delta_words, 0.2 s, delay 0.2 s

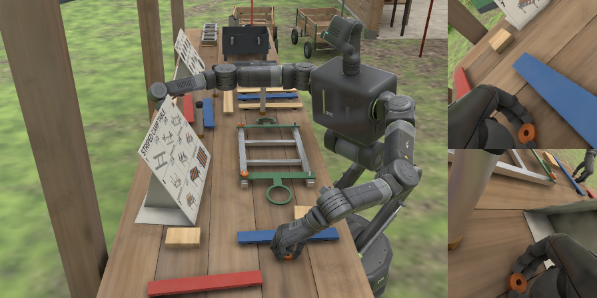R -196 902 1589, 0 100 0, 65 0 -76, 21, tips 15 28 124, 24 63 125, 6 64 125, -10 41 63, -21 39 56. L 171 902 946, -1 100 0, 98 1 -18, 21, tips 15 -28 124, 24 -64 125, 6 -64 125, -10 -40 61, -21 -40 55. Base. Camera 1717, -1 51 86, 100 1 0

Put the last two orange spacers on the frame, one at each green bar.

R right 1 up 8 away 1 tipaway 0 close 15t501510498i499494498m500495498r500500496l500500497 L up 10 away 1 tipaway 0 close 15t501490498i499504499m500504499r500499496l500499498 B500500500
